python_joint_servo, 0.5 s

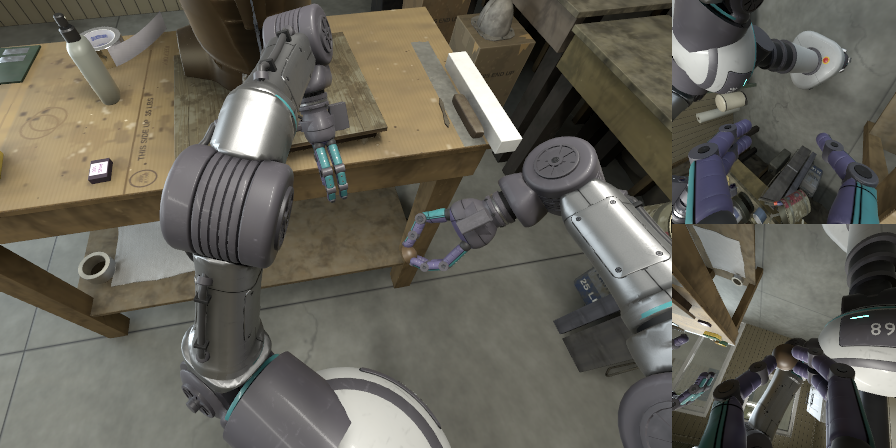R joints 145 0 45 72 25 -86 148, 252 69 146, -54 54 -65, -45 -83 -32, 11, tips 0 -11 96, 8 12 96, -8 12 96. L joints 162 -1 -26 79 27 -114 -150, 264 205 164, -32 -47 -83, 51 65 -56, 53, tips 0 33 96, 8 -31 97, -8 -32 97. Torso joints 178. Camera 37 39 523, 43 30 -85, 57 -82 0
right.servo_j([2.523, 0.003, 0.793, 1.258, 0.432, -1.507, 2.587])
right.gripper.move(0.011)
right.move_thumb(0.000, -0.011, 0.096)
right.move_index(0.008, 0.012, 0.096)
right.move_middle(-0.008, 0.012, 0.096)
left.servo_j([2.827, -0.014, -0.454, 1.384, 0.465, -1.996, -2.616])
left.gripper.move(0.053)
left.move_thumb(0.000, 0.033, 0.096)
left.move_index(0.008, -0.031, 0.097)
left.move_middle(-0.008, -0.032, 0.097)
torso.move(0.178)

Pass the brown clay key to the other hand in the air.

right.servo_j([2.527, 0.017, 0.810, 1.275, 0.461, -1.500, 2.595])
right.gripper.move(0.000)
right.move_thumb(0.000, -0.001, 0.092)
right.move_index(0.008, 0.004, 0.093)
right.move_middle(-0.008, 0.002, 0.093)
left.servo_j([2.731, 0.264, 0.110, 1.234, 0.391, -2.015, -2.381])
left.move_thumb(0.000, 0.032, 0.096)
